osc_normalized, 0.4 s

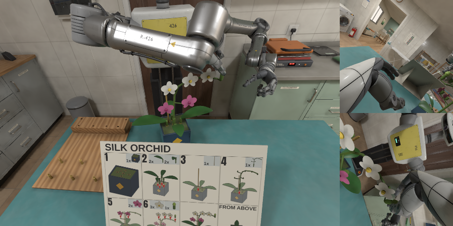R 493 164 334, -12 60 -79, -99 -17 2, 14, tips 15 29 134, 16 72 136, 6 47 80, -11 44 71. L 423 352 200, 34 -90 -26, -93 -36 0, 61, tips 12 -12 134, 25 -90 135, 6 -89 135, -11 -44 71. Base. Camera 1025 -40 593, -78 4 -63, 8 100 -5

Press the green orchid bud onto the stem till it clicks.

[-0.339, -0.146, 0.145, 0.000, 0.000, 0.000, 0.74, 0.000, 0.000, 0.000, 0.000, 0.000, 0.000, 0.000, 0.000, 0.000, 0.000, 0.000, 0.000, 0.000, 0.000, 0.000, 0.000, 0.000, 0.000, -0.18, 0.000, 0.000, 0.000, 0.000, 0.000, 0.000, 0.000, 0.000, 0.000, 0.000, 0.000, 0.000, 0.000, 0.000, 0.000]
